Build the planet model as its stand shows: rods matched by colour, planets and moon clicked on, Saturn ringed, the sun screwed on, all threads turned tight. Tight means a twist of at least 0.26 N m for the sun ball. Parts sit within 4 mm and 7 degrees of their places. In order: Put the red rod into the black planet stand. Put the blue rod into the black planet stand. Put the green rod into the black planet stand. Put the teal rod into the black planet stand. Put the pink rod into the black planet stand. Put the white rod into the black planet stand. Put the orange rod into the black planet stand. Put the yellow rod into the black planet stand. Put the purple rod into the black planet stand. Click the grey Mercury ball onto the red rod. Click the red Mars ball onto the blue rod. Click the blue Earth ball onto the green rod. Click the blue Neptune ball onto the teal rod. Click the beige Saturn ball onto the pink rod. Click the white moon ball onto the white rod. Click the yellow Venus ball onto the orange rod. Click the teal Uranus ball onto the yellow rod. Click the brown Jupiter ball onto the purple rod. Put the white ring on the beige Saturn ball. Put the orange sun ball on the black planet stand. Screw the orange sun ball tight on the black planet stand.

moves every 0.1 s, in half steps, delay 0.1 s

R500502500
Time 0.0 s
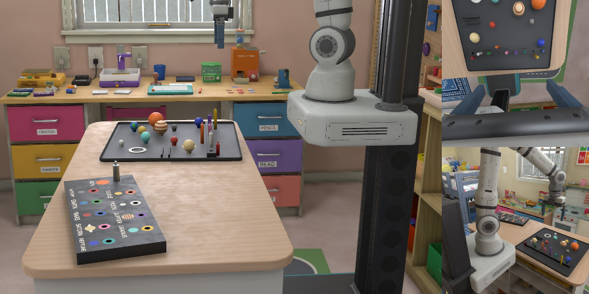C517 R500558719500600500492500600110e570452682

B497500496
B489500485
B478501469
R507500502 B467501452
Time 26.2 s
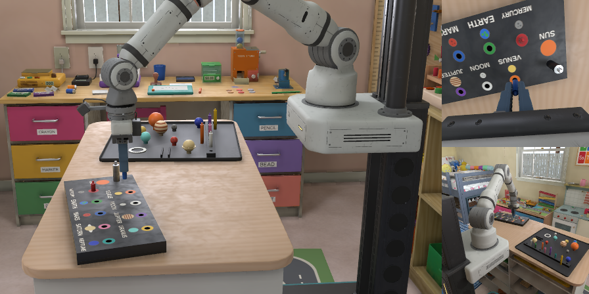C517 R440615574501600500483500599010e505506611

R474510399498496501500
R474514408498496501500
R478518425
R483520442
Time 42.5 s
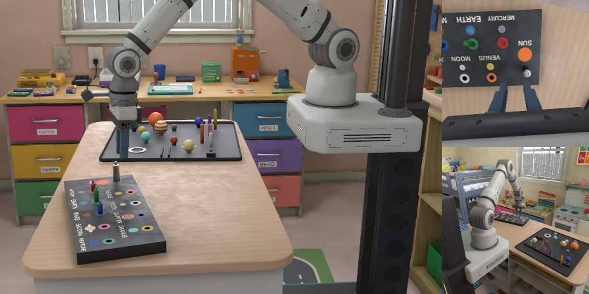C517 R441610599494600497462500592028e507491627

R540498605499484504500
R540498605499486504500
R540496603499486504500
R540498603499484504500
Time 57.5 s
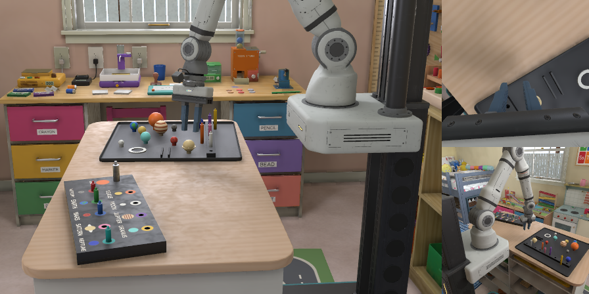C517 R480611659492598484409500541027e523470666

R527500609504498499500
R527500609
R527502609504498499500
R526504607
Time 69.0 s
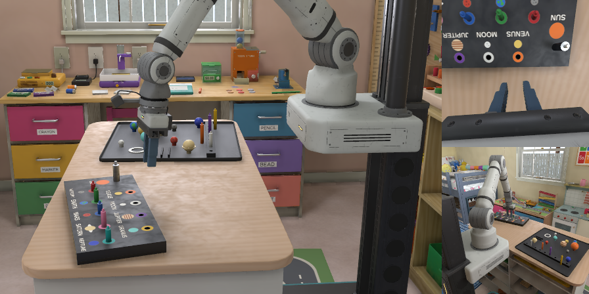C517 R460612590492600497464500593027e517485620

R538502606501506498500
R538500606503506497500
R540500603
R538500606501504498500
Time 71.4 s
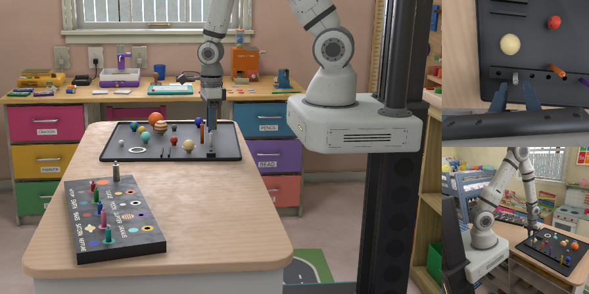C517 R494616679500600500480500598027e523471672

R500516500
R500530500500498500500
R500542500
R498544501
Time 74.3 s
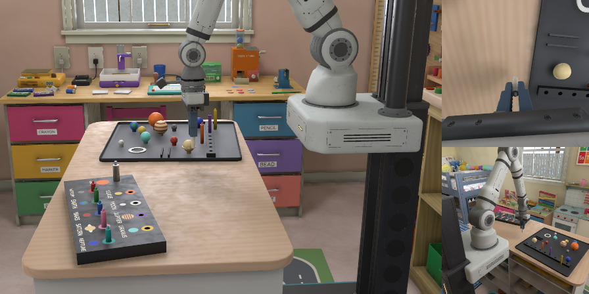C517 R478612637501600501480500598010e520473645

R461500392
R461500392
R462498394
R462498394
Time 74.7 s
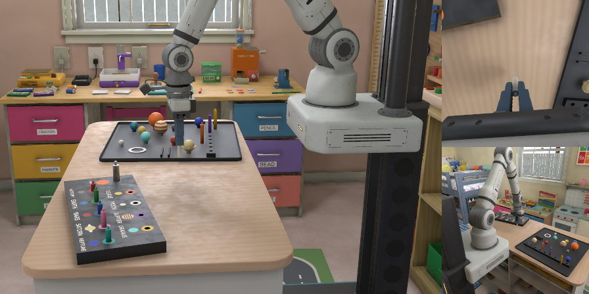C517 R470612614500600500480500598010e518477633

R462500394
R462500394
R462500394
R462502394
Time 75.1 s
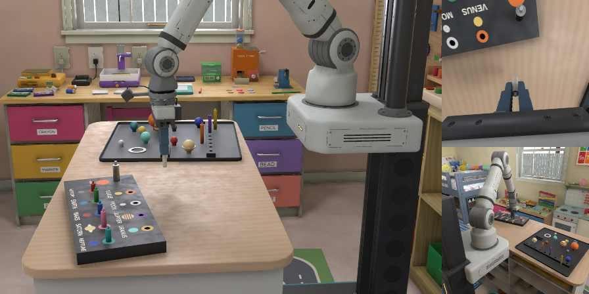C517 R462611594501600500480500598010e516485622

R462504396
R463510400
R465514406
R471522423
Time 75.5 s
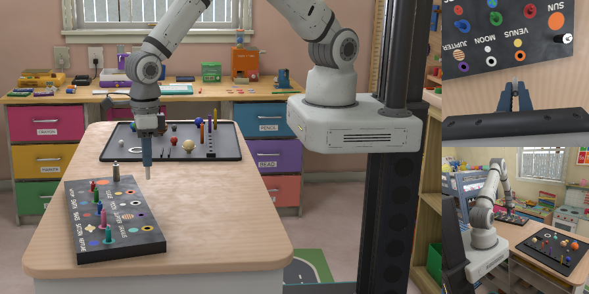C517 R454612572501600500480500598010e512496611

R479528443
R490528470
R495524489
hold
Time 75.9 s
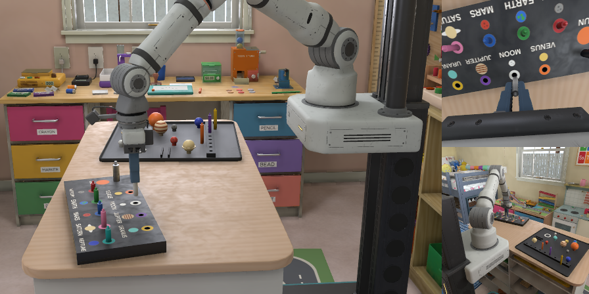C517 R450617562501600500480500598010e510504606

R500506500
hold
hold
R500506500
R502510501
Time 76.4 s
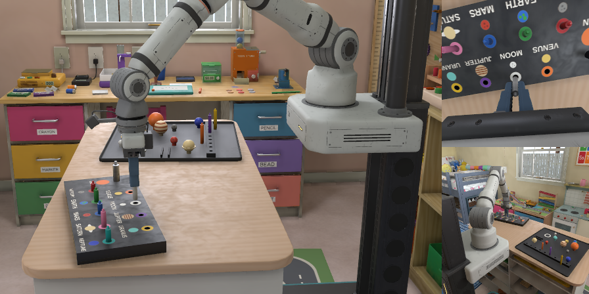C517 R450618562500600500480500598010e510505606

R502512501
R500512500
R500510500
R500510500
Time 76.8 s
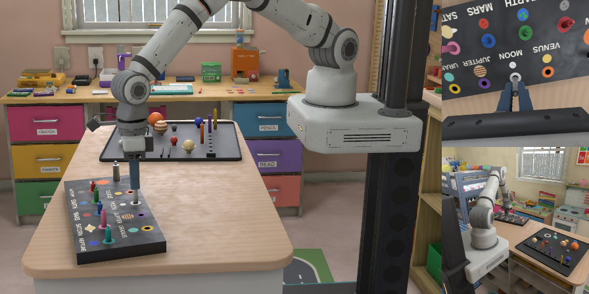C517 R450620562500600500480500598010e509506605

R500512500
R500518500
R500522500
R502526499
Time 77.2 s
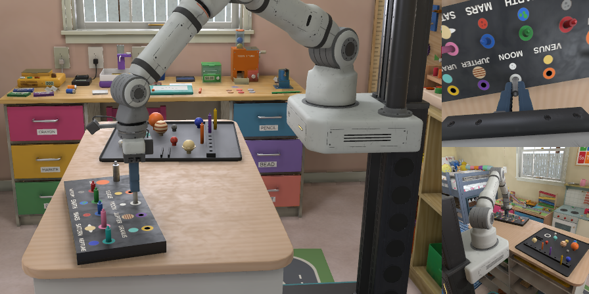C517 R450622562500600500480500598010e509507605

R502534499
R500540500
R500534500500500500500
hold
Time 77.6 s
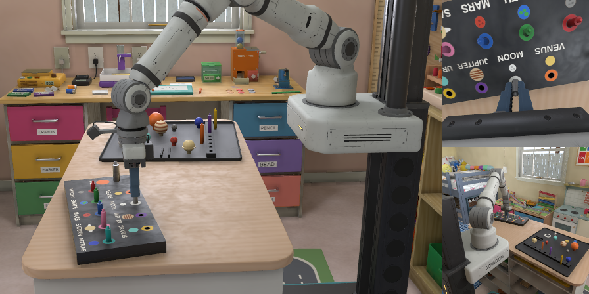C517 R450625562500600500480500598010e508509604

hold
R502512499500500500514
R502504499
R502502499
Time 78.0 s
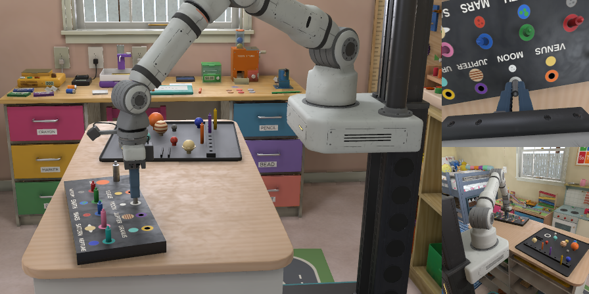C517 R450626562500600500480500598015e508509604

hold
hold
R498500501
R498490501
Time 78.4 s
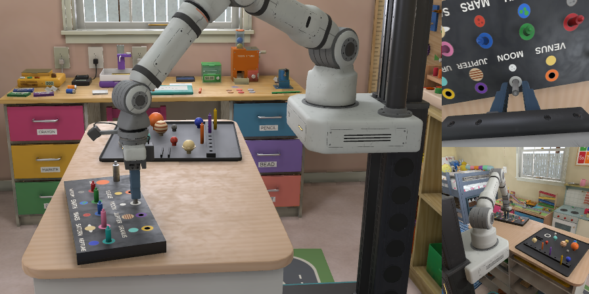C517 R450625562500600500480500598024e508508604

R501478502
R503462505
R504452514
R508450537
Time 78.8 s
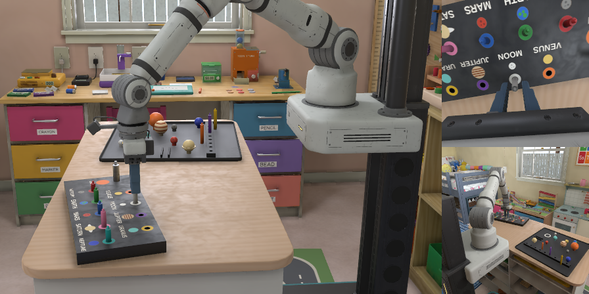C517 R450619563500600500480500598024e510503607

R517458564500500500504
R522470585
R526480599
R526492605
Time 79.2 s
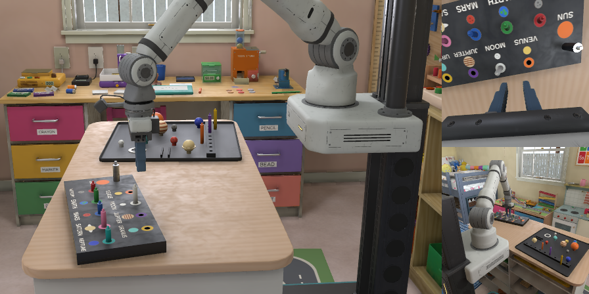C517 R454611577499600499480501598028e514490616

R526496607
R528500606
R527502604
R527502604
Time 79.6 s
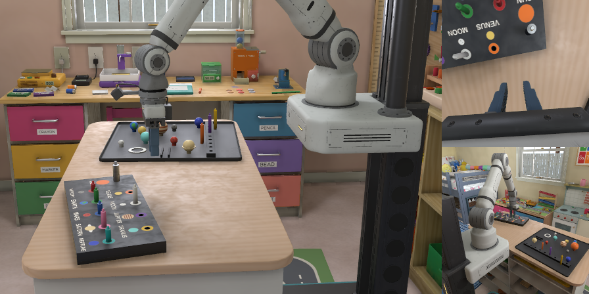C517 R460610600499600499480501598028e516481628

R526502605
R526502605
R528502606
R528502606
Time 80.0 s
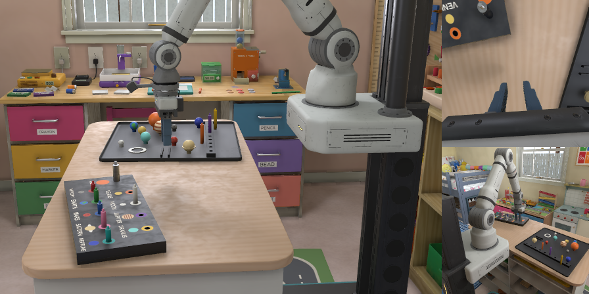C517 R466610622499600499480501598028e518476640

R526502605
R526504605
R527504604
R528502606
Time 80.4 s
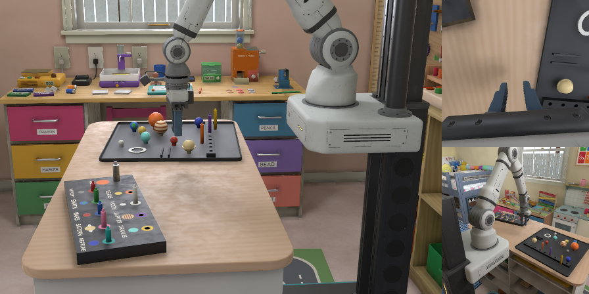C517 R472610644499600499480501598028e520472652

R528502606502500499500
R526502605
R526502605
R527504604
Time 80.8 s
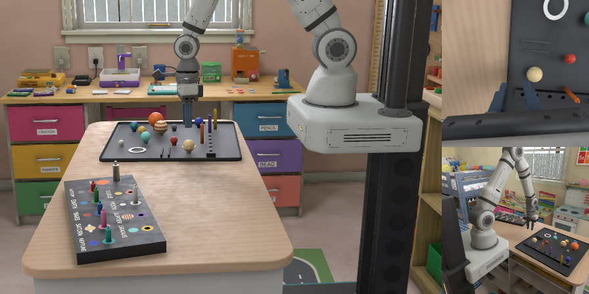C517 R478610670500600499480500598028e522470665

R527506604
R525508601
R522512593
R518516578
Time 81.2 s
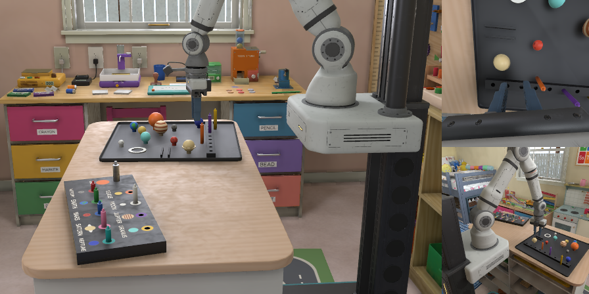C517 R483611688499600499480500598028e524471677

R515518558
R509518535
R503518518
R500512506
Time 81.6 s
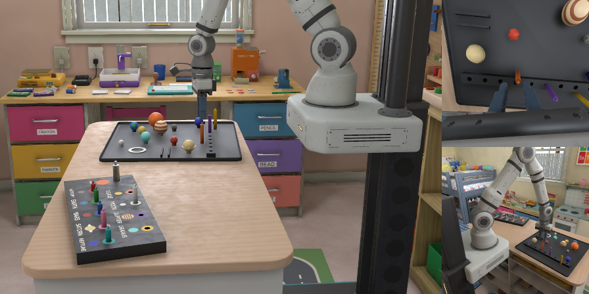C517 R486614699500600500480500598028e523473683

R501506502
hold
hold
R500516500
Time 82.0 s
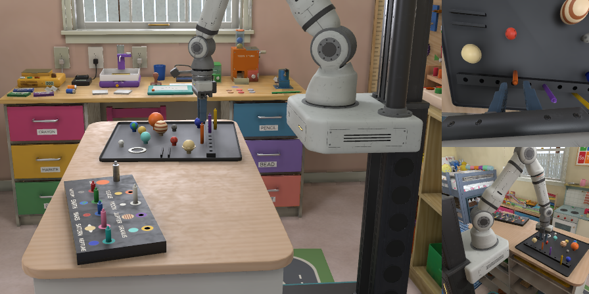C517 R486615700500600500480500598028e523473684

R500530500500498500500
R500542500
R500544500
R500534500
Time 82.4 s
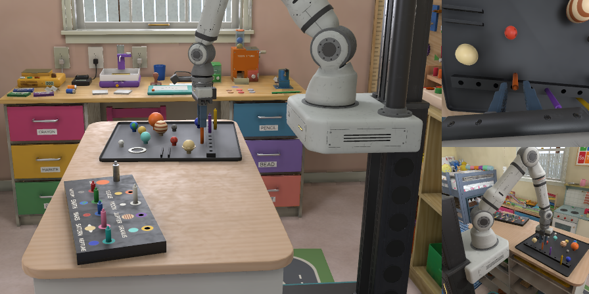C517 R486622700500600500479500598028e517478686

R500520500500500500473
hold
R500504500500502500500
R500502500
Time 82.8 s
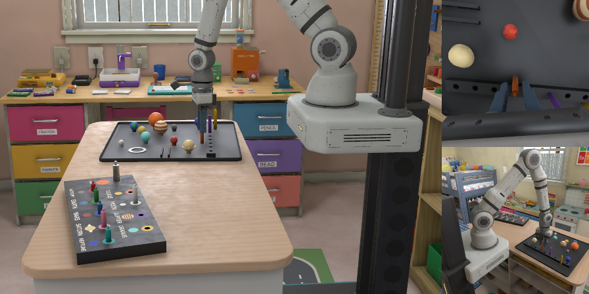C517 R486625700500600500480500598012e516480687

hold
hold
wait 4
R500500500
R500490500
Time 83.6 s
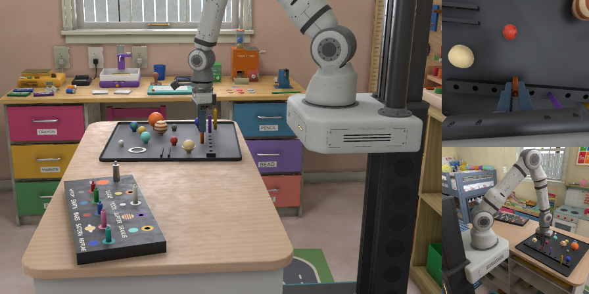C517 R486625700500600500480500598010e516480686

R499476498
R496456486
R492440471
R483438444
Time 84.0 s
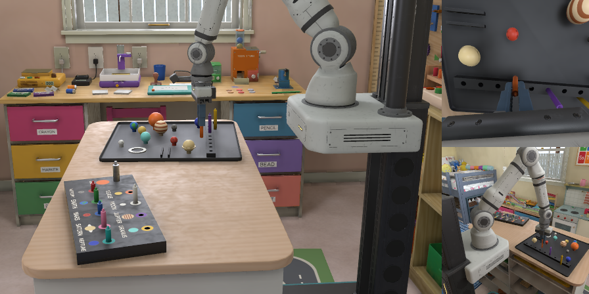C517 R485614696500600500480500598010e522474682

R473448422
R467468405
R464484396
R466496393
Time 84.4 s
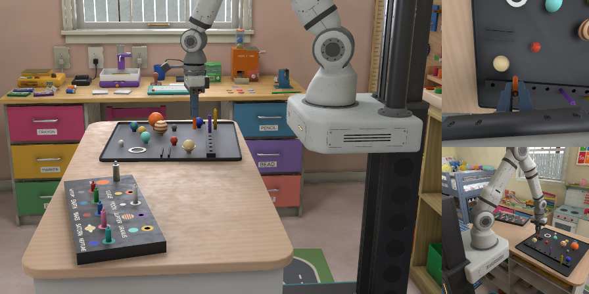C517 R479607678500600501480499598010e524469669

R464502394
R463506392
R463508392
R463508392
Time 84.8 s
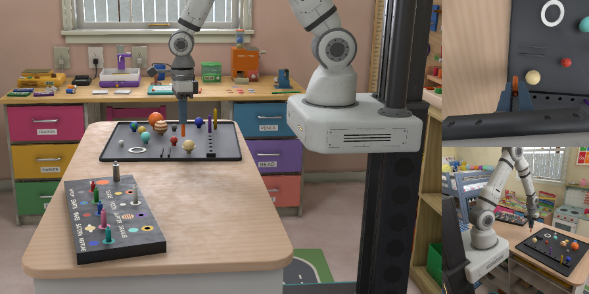C517 R471608655500600501480499598010e520471656

R466508393
R466508393
R464508394
R464506394
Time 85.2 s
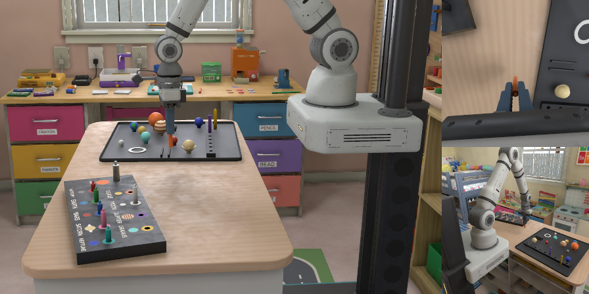C517 R463609632500600500480500598010e516476644

R464506394
R464506394
R465508391
R466510393
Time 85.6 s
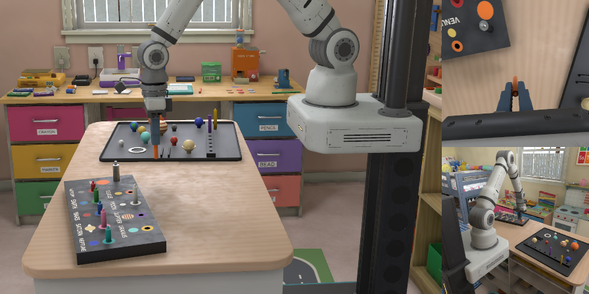C517 R455610610500600500480500598010e513483632

R464510394
R465512398
R469516405
R475520422
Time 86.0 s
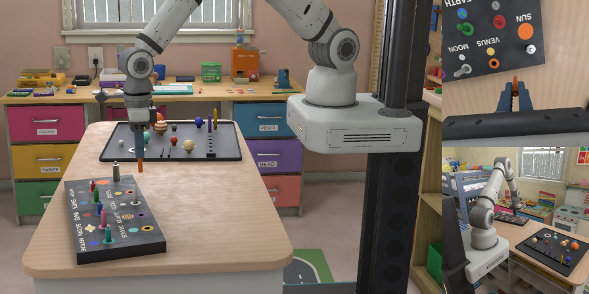C517 R448612588500600500480500598010e509493620

R480522441
R488522464
R495520483
R499512496
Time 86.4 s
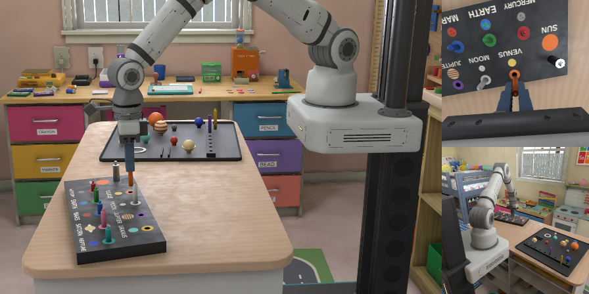C517 R445616579500600500480500598010e507499615

hold
hold
R500502500
hold
R500508500
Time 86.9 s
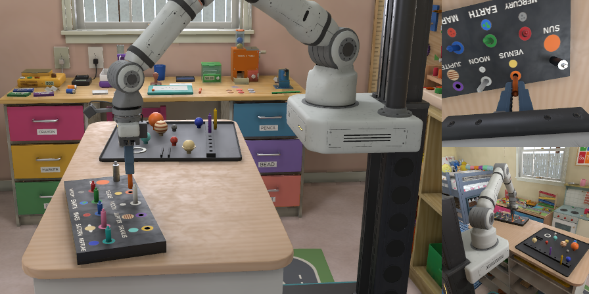C517 R445617579500600500480500598010e507500615

R499510502
R499512502
R500510500
R500510500
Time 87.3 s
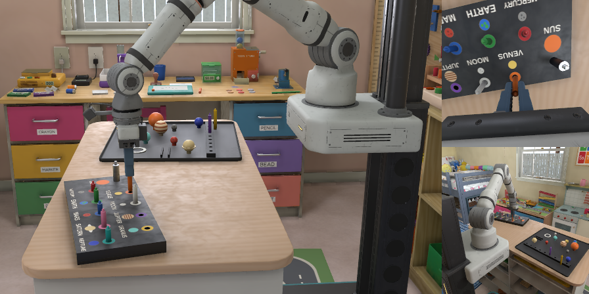C517 R445619579500600500480500598010e506501615

R500510500
R500514500
R500518500
R500522500
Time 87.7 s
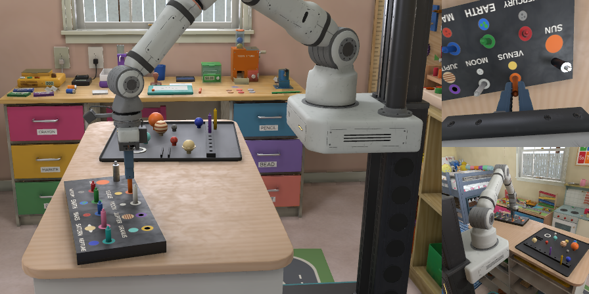C517 R445620579500600500480500598010e506502614

R500526500
R501534502
R501540502
R500534500
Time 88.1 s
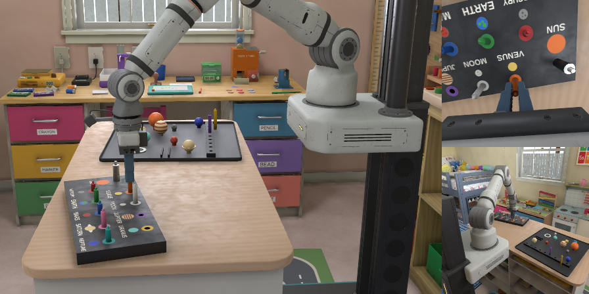C517 R445623579500600500480500598010e505504614

hold
hold
R501512502500500500514
R501504502
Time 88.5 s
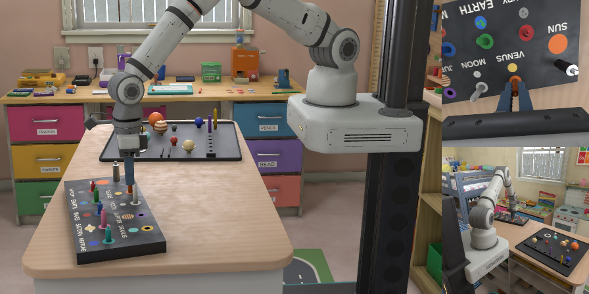C517 R445624579500600500480500598010e505504614

R501502502
R500500500
hold
R502500499
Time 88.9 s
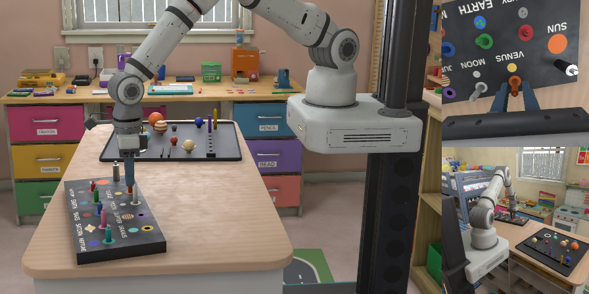C517 R445624579500600500480500598024e505504614

R500490500
R500478500
R502460506
R506450515
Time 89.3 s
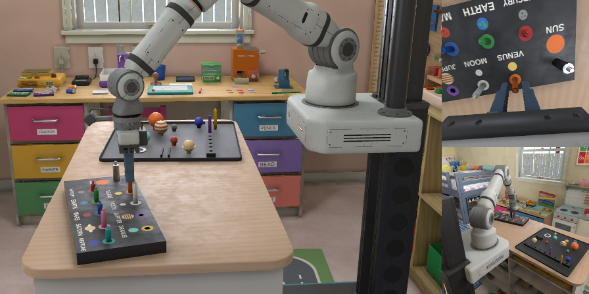C517 R445619580500600500480500598024e506501615

R513448540
R522458569500500500504
R528472590
R533484603
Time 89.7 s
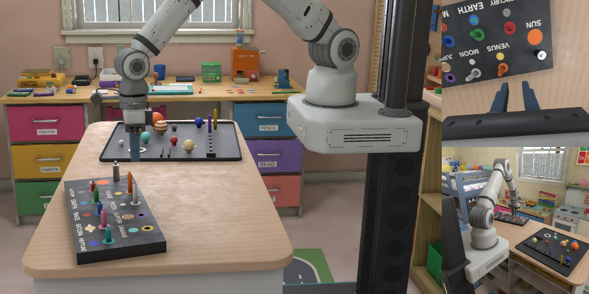C517 R449610592499600499480500598024e511489623

R534492607
R532496607
R532500607
R532502607
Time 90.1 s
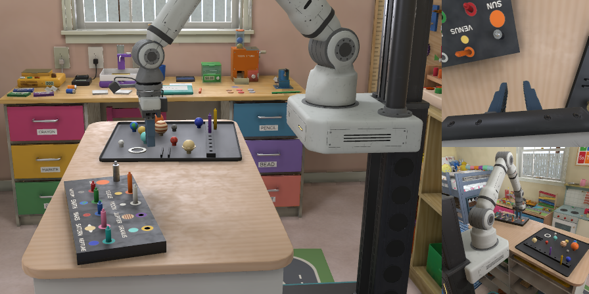C517 R457608618499600499480501598028e514480635

R534502607
R534502607
R534502607
R532502607
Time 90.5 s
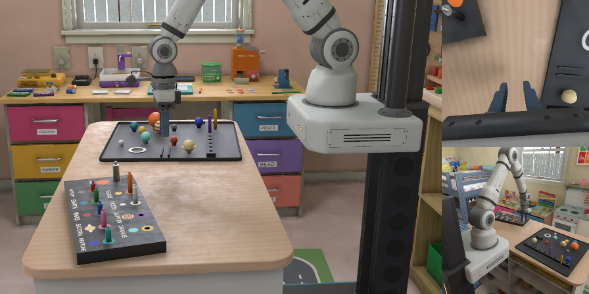C517 R464608641499600499480501598028e517475647

R532502607
R534502607
R534502607
R532502607
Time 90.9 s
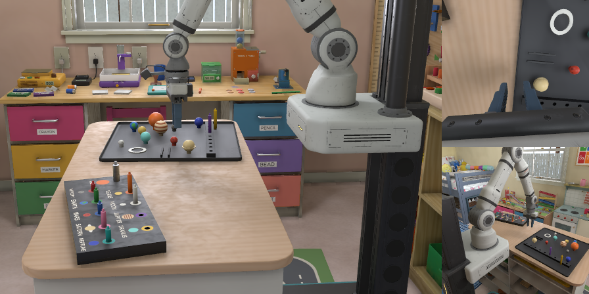C517 R472608664499600499480501598028e520472660

R532502607502500499500
R534504607
R532502607
R532502607
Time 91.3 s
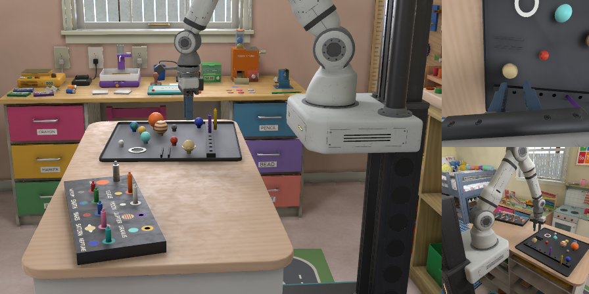C517 R478608683500600499480500598028e523470673

R532502607
R532502607
R532502607
R532502607
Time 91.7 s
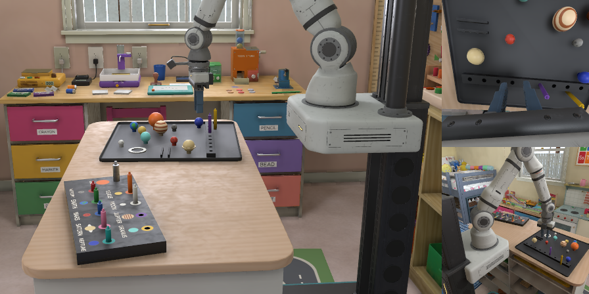C517 R486608709499600499480500598028e527471685

R532504607
R532506607
R531508603
R529510596
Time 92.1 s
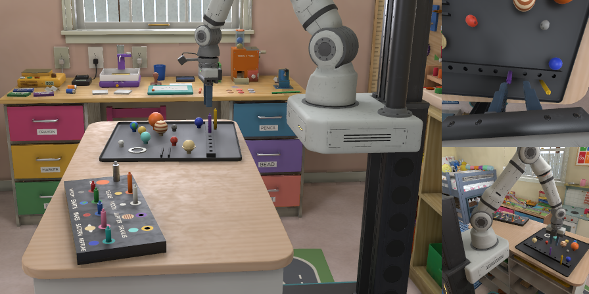C517 R493609731500600500480500598028e531473698

R525516578
R518520561
R510520539
R505516519
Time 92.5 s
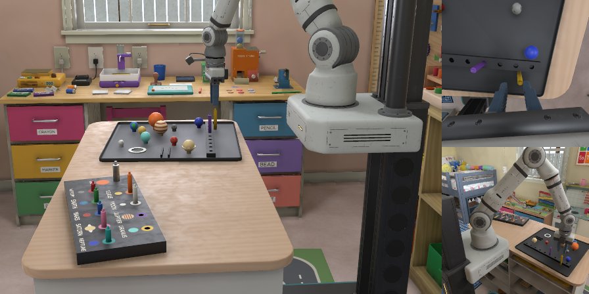C517 R497612742500600500480500598028e533477706

R502510508
hold
hold
hold
hold
